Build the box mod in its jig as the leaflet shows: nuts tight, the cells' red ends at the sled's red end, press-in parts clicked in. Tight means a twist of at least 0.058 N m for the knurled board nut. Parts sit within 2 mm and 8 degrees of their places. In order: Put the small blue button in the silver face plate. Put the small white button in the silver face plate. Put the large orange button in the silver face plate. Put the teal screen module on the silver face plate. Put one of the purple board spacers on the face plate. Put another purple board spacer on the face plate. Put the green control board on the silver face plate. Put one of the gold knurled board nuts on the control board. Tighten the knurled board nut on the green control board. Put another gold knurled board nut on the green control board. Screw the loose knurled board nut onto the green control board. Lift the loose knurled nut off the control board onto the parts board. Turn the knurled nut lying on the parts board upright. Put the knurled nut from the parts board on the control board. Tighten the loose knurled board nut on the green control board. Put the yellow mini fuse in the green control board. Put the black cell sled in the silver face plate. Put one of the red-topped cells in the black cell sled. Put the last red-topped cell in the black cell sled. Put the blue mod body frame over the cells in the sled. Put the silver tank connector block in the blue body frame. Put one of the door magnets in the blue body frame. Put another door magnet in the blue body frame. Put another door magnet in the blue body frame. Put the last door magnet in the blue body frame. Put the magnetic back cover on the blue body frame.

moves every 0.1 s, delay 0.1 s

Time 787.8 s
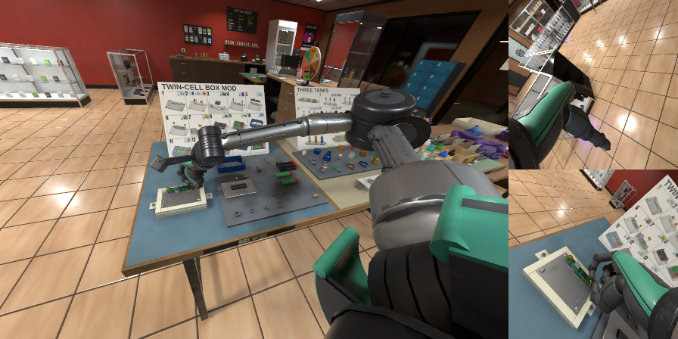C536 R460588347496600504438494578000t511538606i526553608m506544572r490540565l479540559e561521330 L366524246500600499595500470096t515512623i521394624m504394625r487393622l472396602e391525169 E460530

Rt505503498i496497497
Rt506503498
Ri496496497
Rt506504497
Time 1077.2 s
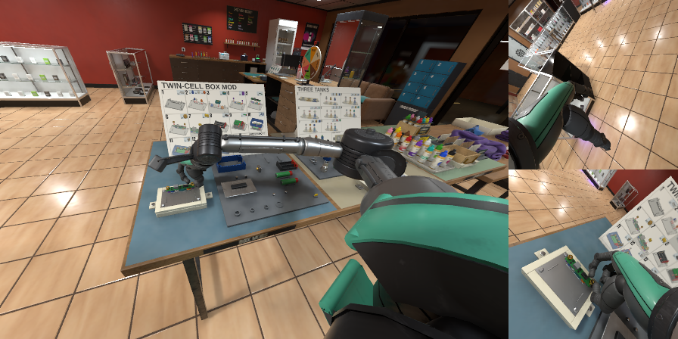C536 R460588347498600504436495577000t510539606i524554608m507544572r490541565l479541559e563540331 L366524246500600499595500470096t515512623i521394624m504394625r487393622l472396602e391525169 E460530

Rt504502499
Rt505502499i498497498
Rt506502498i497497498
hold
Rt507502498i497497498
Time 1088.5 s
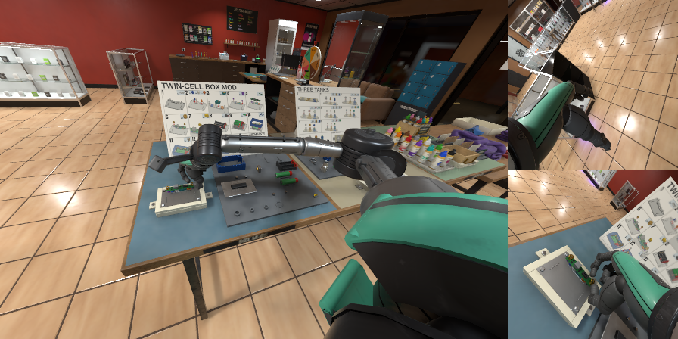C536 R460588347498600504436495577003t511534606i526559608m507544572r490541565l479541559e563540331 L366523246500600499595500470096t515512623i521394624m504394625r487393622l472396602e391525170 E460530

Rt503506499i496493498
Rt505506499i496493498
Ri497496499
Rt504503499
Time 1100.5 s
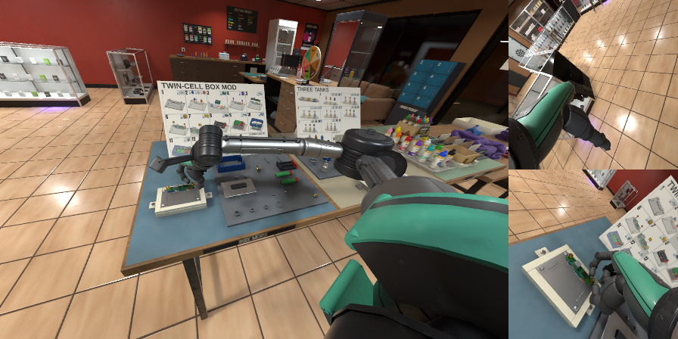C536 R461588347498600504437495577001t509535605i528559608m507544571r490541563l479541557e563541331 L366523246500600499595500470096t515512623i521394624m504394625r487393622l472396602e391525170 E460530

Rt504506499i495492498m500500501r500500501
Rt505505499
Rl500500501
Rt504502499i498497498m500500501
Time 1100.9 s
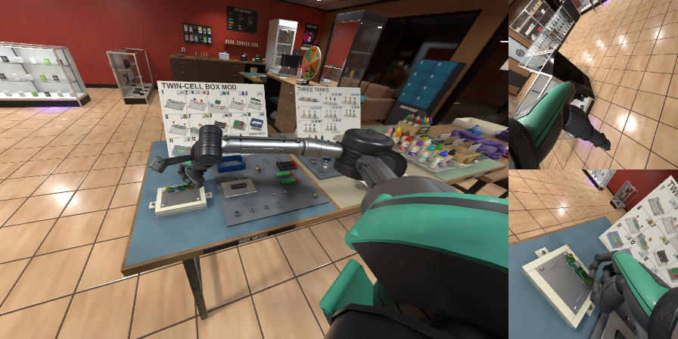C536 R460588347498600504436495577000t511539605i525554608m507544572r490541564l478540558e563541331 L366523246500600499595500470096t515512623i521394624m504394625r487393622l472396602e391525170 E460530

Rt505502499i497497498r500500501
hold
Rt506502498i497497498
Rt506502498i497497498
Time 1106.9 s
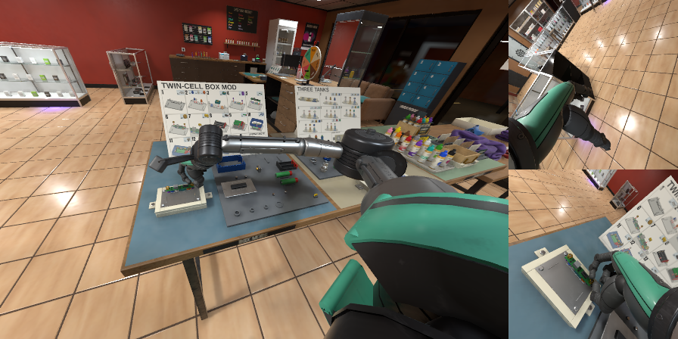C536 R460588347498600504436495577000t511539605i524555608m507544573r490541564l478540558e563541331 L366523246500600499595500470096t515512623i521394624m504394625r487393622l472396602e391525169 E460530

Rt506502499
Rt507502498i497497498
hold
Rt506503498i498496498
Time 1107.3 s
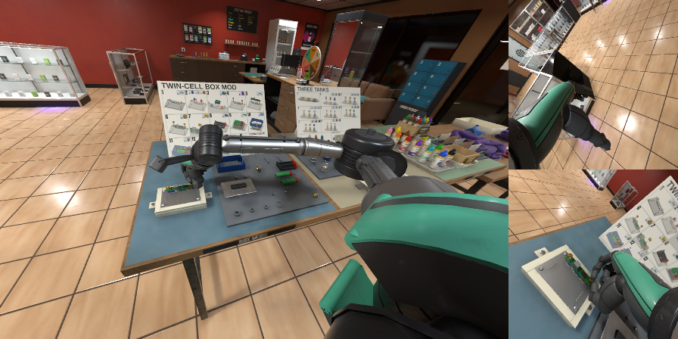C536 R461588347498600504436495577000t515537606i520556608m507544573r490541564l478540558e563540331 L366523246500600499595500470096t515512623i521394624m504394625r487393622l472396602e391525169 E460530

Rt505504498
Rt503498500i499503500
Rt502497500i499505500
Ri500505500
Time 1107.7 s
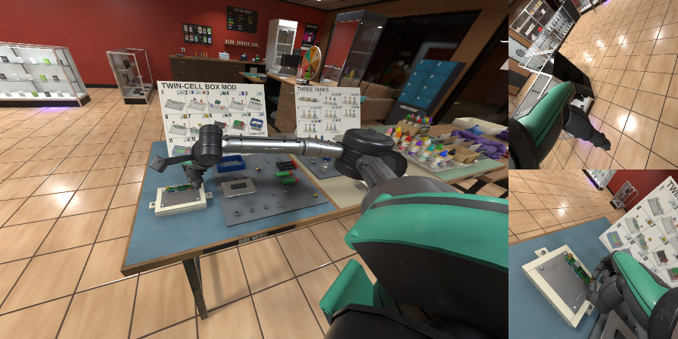C536 R460588347498600504436495577000t518536605i518557608m507544573r490541564l478540558e563540331 L366523246500600499595500470096t515512623i521394624m504394625r487393622l472396602e391525170 E460530

Rt496498500i503503500
Rt492500500i507499500
Rt490501500i509497500
Rt493502500i506496499
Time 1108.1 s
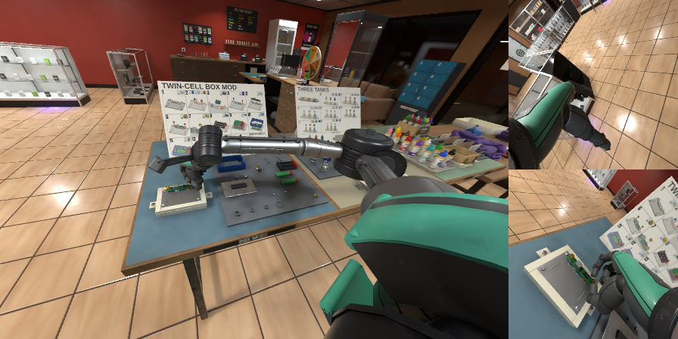C536 R460588347498600504436495577003t513534605i523560608m507544573r490541564l478540558e563541331 L366523246500600499595500470096t515512623i521394624m504394625r487393622l472396602e391525170 E460530

Rt498503500i501495499
Rt503505499i497493498
Rt505507498i495491497
Rt504504499
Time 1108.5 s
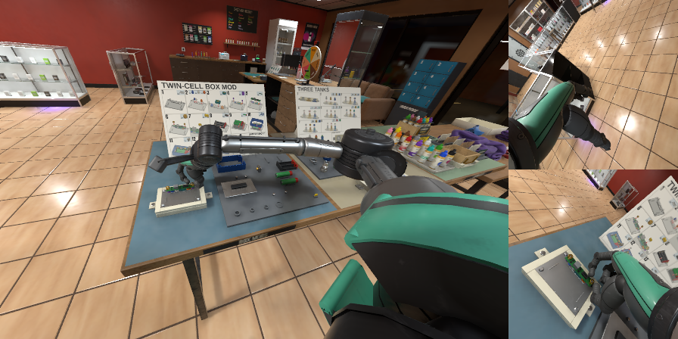C536 R460588347498600504436495577000t510538605i527558609m507544573r490541564l478540558e563540331 L366524246500600499595500470096t515512623i521394624m504394625r487393622l472396602e391525169 E460530

Rt504504499i496493497
Rt504502499i497497498
Rt505502499i497497498
Rt506502498i497497497
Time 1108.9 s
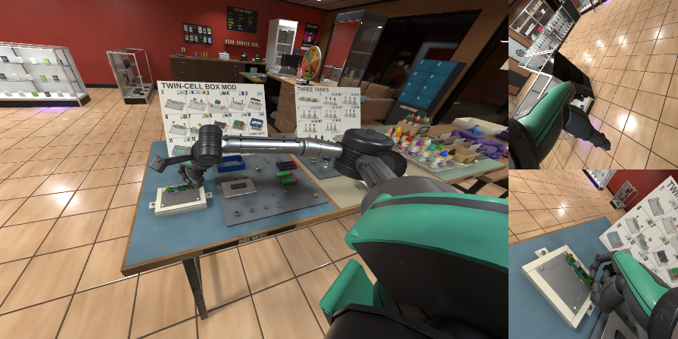C536 R460588347498600504436495577000t511538605i523555608m507544573r490541564l478540558e563541331 L366523246500600499595500470096t515512623i521394624m504394625r487393622l472396602e391525169 E460530

Rt507502498i497497498
Ri497496498
Rt506503498i498496498
hold
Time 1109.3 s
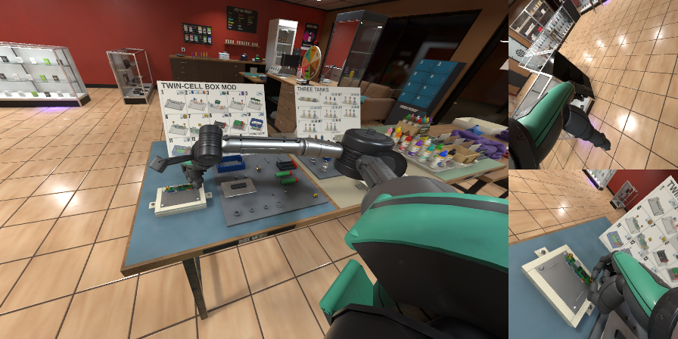C536 R460588347498600504436495577000t516537605i519556608m507544573r490541564l478540558e563540331 L366523246500600499595500470096t515512623i521394624m504394625r487393622l472396602e391525169 E460530

Rt503498500i500501500
Rt502497500i499504500
Ri499505500
Rt498498500i502504499
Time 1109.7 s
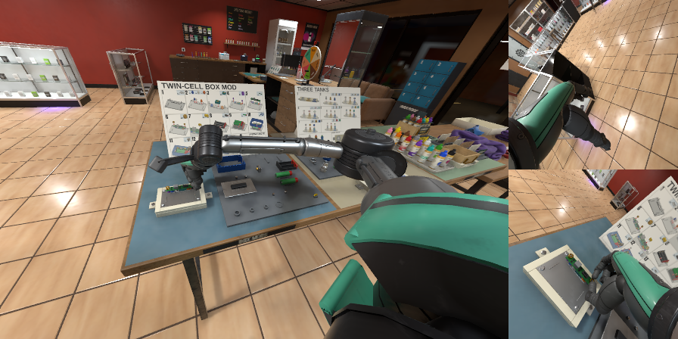C536 R460588347498600504436495577002t519535605i518558608m507544573r490541564l478540558e563541331 L366523246500600499595500470096t515512623i521394624m504394625r487393622l472396602e391525170 E460530

Rt494499500i506501500
Rt491501500i509498500
Rt491502500i507496500
Rt496503500i503495499
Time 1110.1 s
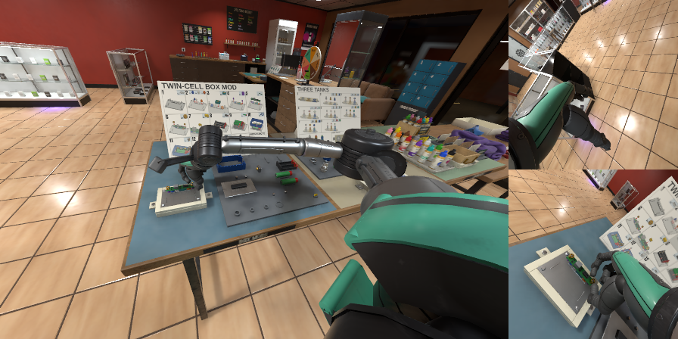C536 R460588347498600504436495577003t512534605i526560608m507544573r490541564l478540558e563541331 L366523246500600499595500470096t515512623i521394624m504394625r487393622l472396602e391525170 E460530

Rt501505499i498493498
Rt504506499i495492498
Rt505505499i495492497
hold
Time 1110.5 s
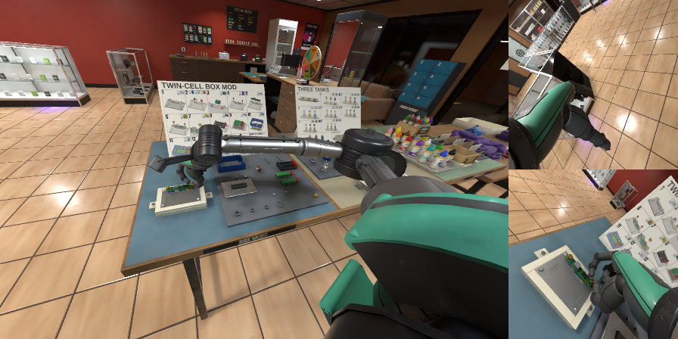C536 R460588347498600504437495577000t510538605i526557609m507544573r490541564l478540558e563540331 L366524246500600499595500470096t515512623i521394624m504394625r487393622l472396602e391525169 E460530

Ri498497498
Rt505501499i497497498
Rt506501499i496497498
Rt507501499
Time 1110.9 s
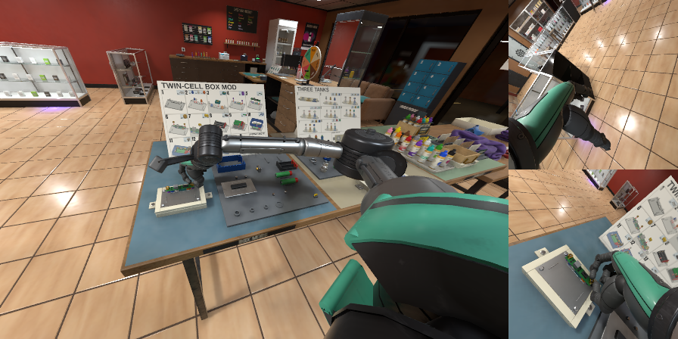C536 R460588347498600504436495577000t511539605i523555608m507544573r490541564l478540558e563541331 L366523246500600499595500470096t515512623i521394624m504394625r487393622l472396602e391525169 E460530

Ri497497498
Rt507503498
hold
Rt505503498
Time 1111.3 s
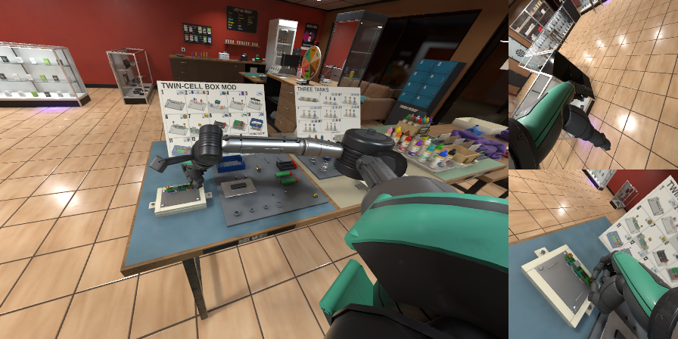C536 R461588347498600504436495577000t515537605i519556608m507544573r490541564l478540558e563540331 L366523246500600499595500470096t515512623i521394624m504394625r487393622l472396602e391525169 E460530

Rt504501499i500499499
Rt503498499i499504499
Rt503497500i499505500
Rt501497500
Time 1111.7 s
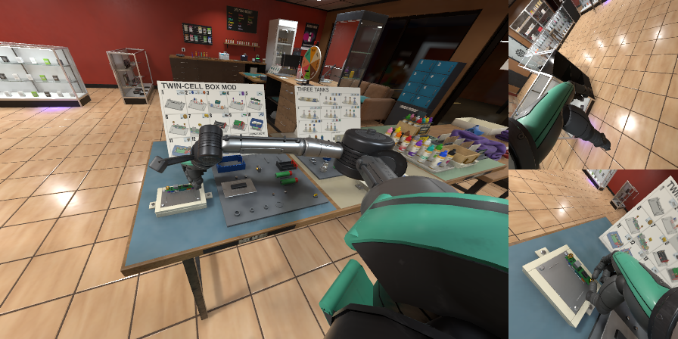C536 R460588347498600504436495577000t519536605i519558607m507544573r490541564l478540558e563541331 L366523246500600499595500470096t515512623i521394624m504394625r487393622l472396602e391525170 E460530

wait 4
Rt499499501i500501500m500500501r500499501l500499501
Rt499498502
Rt499500501i500499500m499499501r500499501l501499501
Rt499504501i500495500r500500501
hold
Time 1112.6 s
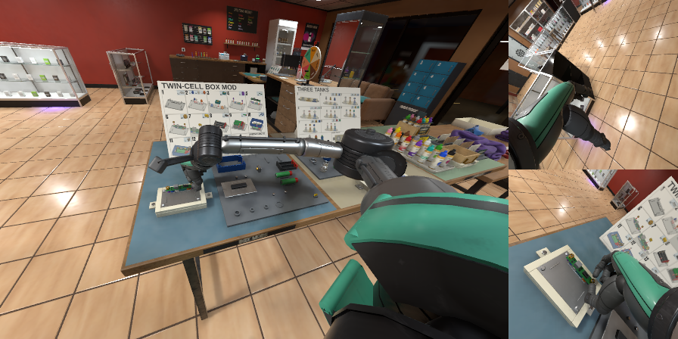C536 R460588347498600504436495577005t518533606i518561608m506544574r490540565l479539559e563541331 L366523246500600499595500470096t515512623i521394624m504394625r487393622l472396602e391525170 E460530

Rt500504500i501495500
hold
Rt501503497i501494497r500500499l500500499
Rt501511492i502487491m500500497r500500497l500500498
Rt503519487i504481486l500500497
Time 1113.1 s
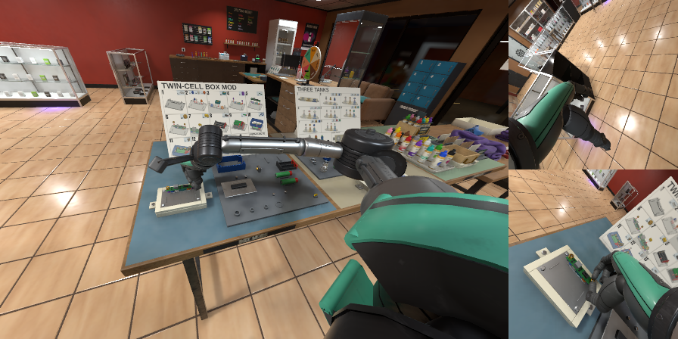C536 R460588347498600504436495577000t518536606i519556608m506543574r490540565l479539559e563541331 L366524246500600499595500470096t515512623i521394624m504394625r487393622l472396602e391525170 E460530

Ri504481485m500500497r500500497
Rt504521486i503479485m501500497r500500497l501501497
Rt504521486m501500497r500500497
Rm500500497r500500497l501501498
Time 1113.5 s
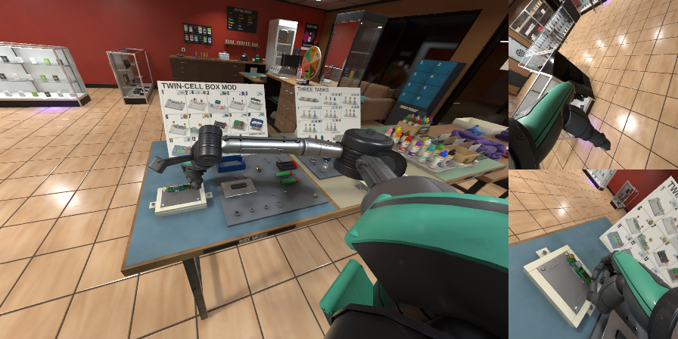C536 R460588347498600504436495577000t517537606i519556608m506543570r490540562l479539556e563541331 L366523246500600499595500470096t515512623i521394624m504394625r487393622l472396602e391525170 E460530

Rm500500497r500500497l500500498
hold
Rm500500497r500501498l500500498
hold
hold
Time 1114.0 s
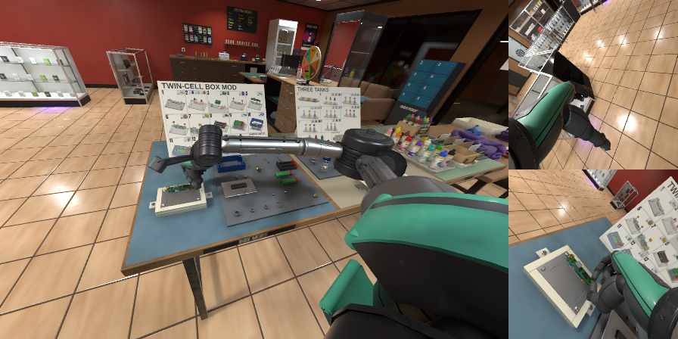C536 R460588347498600504436495577000t517537606i519556608m507543564r491541558l479540552e563541331 L366524246500600499595500470096t515512623i521394624m504394625r487393622l472396602e391525170 E460530

Rm500501499r499501499l500501499
hold
hold
Rm500501499r500501499l500501499
R500500500
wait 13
R500500500500501500500
R500500500500502500500
R500500500500503500500
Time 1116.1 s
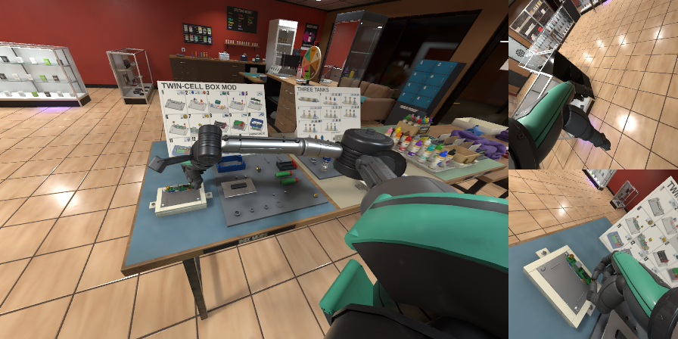C536 R460588347498600504437495577000t516537606i519556608m507545563r490542556l478542551e563541331 L366523246500600499595500470096t515512623i521394624m504394625r487393622l472396602e391525170 E460530

R500500500500504500500
R500500500500504501500
R500500500500504501500
R501500500500504500500
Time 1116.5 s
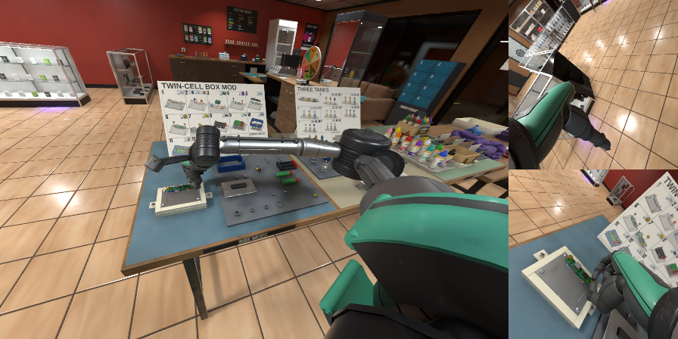C536 R460588347497600504442495581000t516537606i519556608m507545563r490542556l478542551e562541331 L366523246500600499595500470096t515512623i521394624m504394625r487393622l472396602e391525170 E460530

R500500500500505500500
R500500500500504500500
R500500500500504500500
R500500500500504500500
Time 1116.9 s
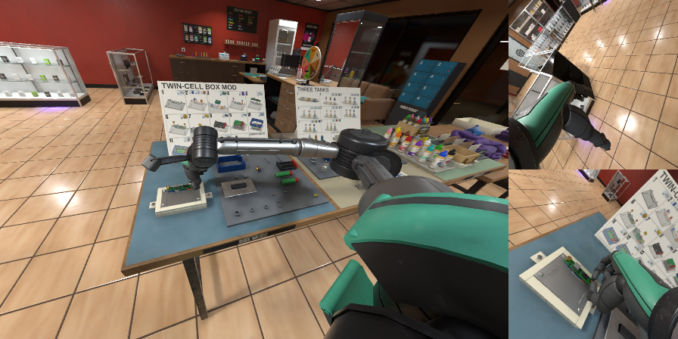C536 R460588347498600504446495584000t516537606i519556608m507545563r490542556l478542551e561541332 L366523246500600499595500470096t515512623i521394624m504394625r487393622l472396602e391525170 E460530

R500500500500504500500
R500500500500504500500
R500500500500504500500
R500500500500504500500
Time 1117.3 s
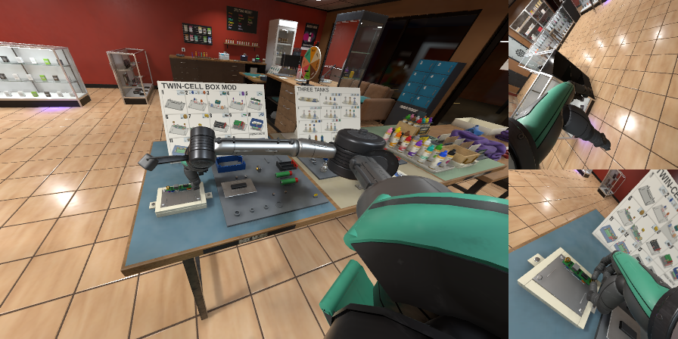C536 R460588347498600504451495587000t516537606i519556609m507545563r490542556l478542551e560541332 L366523246500600499595500470096t515512623i521394624m504394625r487393622l472396602e391525170 E460530

R500500500500504500500
R500500500500504500500
R500500500500504500500
R500500500500504500500
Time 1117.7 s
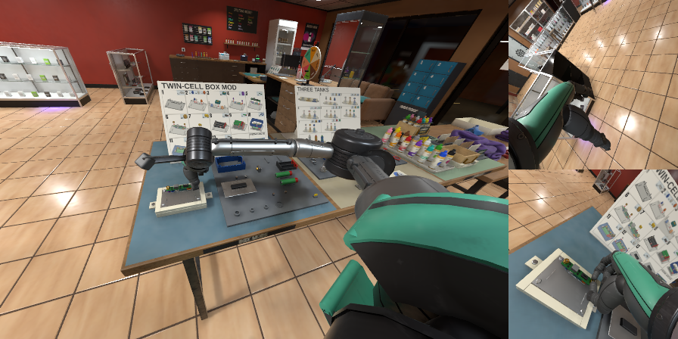C536 R460588347498600504456495590000t516537606i519556609m507545563r490542556l478542551e558541332 L366523246500600499595500470096t515512623i521394624m504394625r487393622l472396602e391525170 E460530

R500500500500504501500
R500500500500505501500
R500500500500504500500
R500500500500503500500
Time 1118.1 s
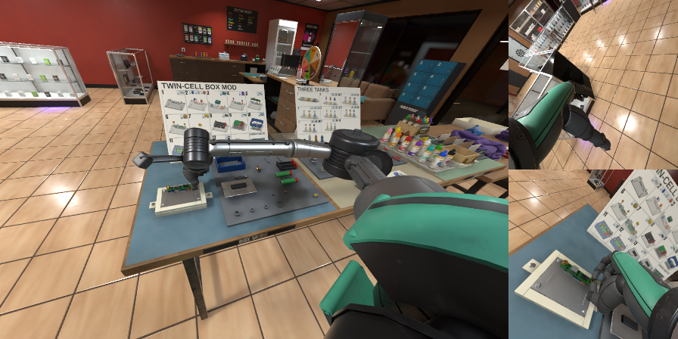C536 R460588347497600505462495592000t516537606i519556609m507545563r490542556l478542551e557542332 L366523246500600499595500470096t515512623i521394624m504394625r487393622l472396602e391525170 E460530

hold
R500500499500501500500
R500500499500501500500
R500500500500502500500
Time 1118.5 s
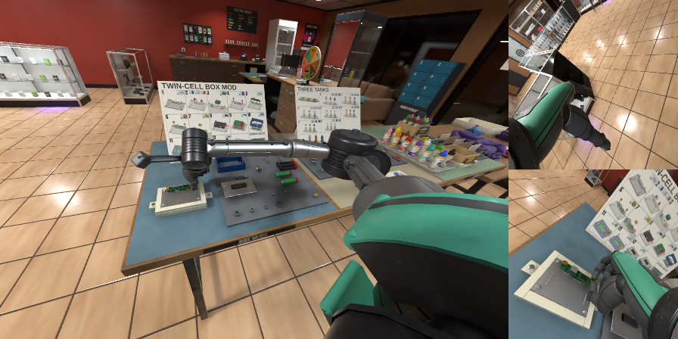C536 R460588347497600505464495593000t516537606i519556609m507545563r490542556l478542551e556542332 L366523246500600499595500470096t515512623i521394624m504394625r487393622l472396602e391525170 E460530

hold
hold
R500500500500501500500
R500500500500502500500
R500500500500502500500
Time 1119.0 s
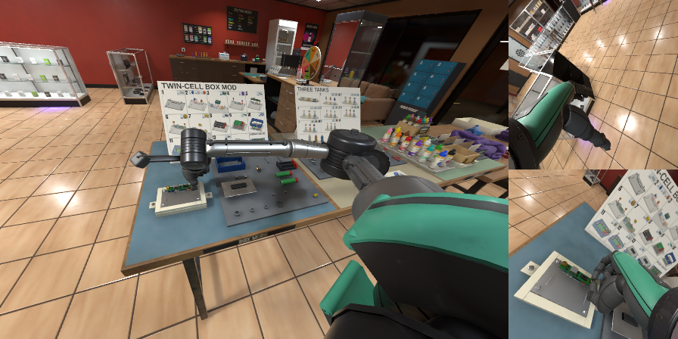C536 R460588347497600505466495594000t516537606i519556609m507545563r490542556l478542551e556542332 L366523246500600499595500470096t515512623i521394624m504394625r487393622l472396602e391525170 E460530

R500500500500502500500
hold
R500500500500501500500
R500500500500501500500
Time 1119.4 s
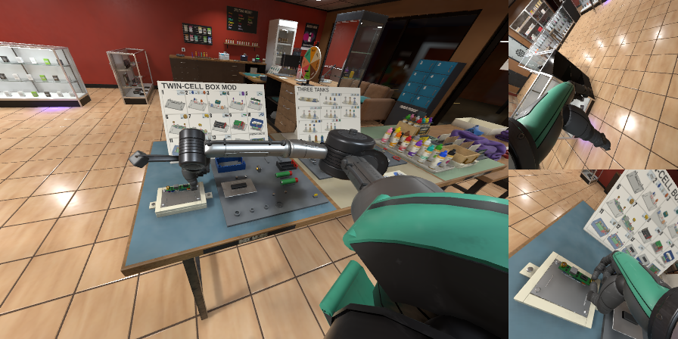C536 R460588347497600505468495595000t516537606i519556609m507545563r490542556l478542551e555542332 L366523246500600499595500470096t515512623i521394624m504394625r487393622l472396602e391525170 E460530

R501500500500502500500
hold
R500500500500502500500
hold
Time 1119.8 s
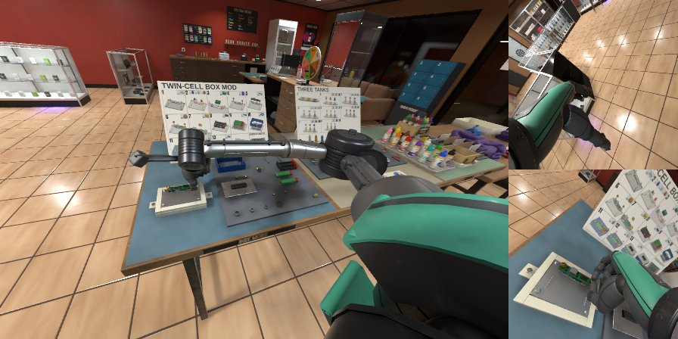C536 R460588347497600505470495595000t516537606i519556609m507545563r490542556l478542551e555542332 L366524246500600499595500470096t515512623i521394624m504394625r487393622l472396602e391525170 E460530

hold
Rt503515491i503486490
Rt501504498i501496498
Rt500499500i500501500
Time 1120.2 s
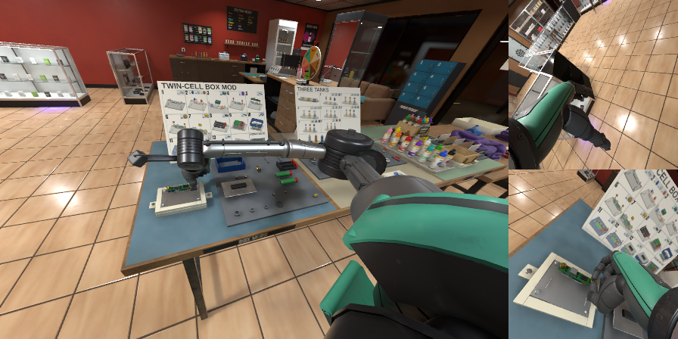C536 R460588347497600505471495595000t516537606i519556609m507545563r490542556l478542551e554542332 L366523246500600499595500470096t515512623i521394624m504394625r487393622l472396602e391525170 E460530

Rt500498500i500502500
Rt500497500i499503500
Rt500497500i499503500
Rt500494501i499507500m500499503r500499502l500499501
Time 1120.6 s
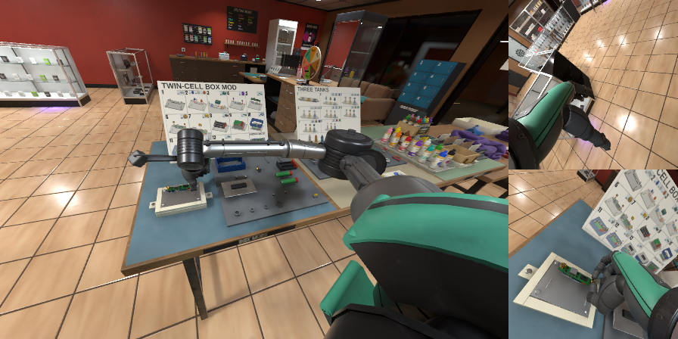C536 R460588347498600505471495595002t516534606i518558609m507545563r490542556l478542551e554542332 L366524246500600499595500470096t515512623i521394624m504394625r487393622l472396602e391525170 E460530

Rt500491500i499510499m500499507r500497503l501497503
Rt501493500m500498507r500498506l500499504
Rm500500506l500499503
Ri500501500m500500505r500500503l500501504
